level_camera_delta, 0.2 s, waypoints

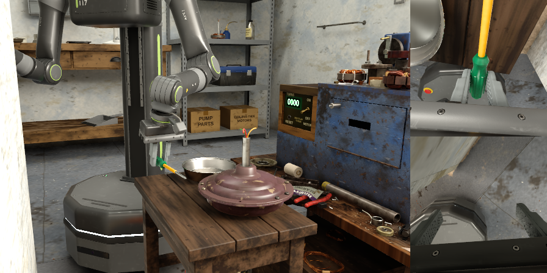R -678 154 1128, 0 100 0, -93 0 37, 110. L -128 278 989, -14 95 26, -87 0 -49, 23. Camera 778, 0 21 98, 100 0 0

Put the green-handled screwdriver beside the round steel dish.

R501500500500500500500 L504531505501511501477
